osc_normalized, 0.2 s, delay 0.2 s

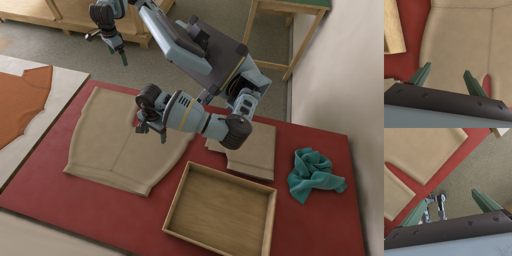R 449 -293 193, 0 0 -100, 0 -100 0, 110. L 567 137 120, 13 6 -99, 23 -97 -3, 79. Base. Camera 729 538 833, -36 -39 -85, -73 68 0

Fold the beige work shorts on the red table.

[0.000, 0.000, 0.000, 0.000, 0.000, 0.000, -1.00, 0.185, 0.120, -0.064, 0.036, -0.107, 0.168, -0.10, 0.000, 0.000, 0.000]
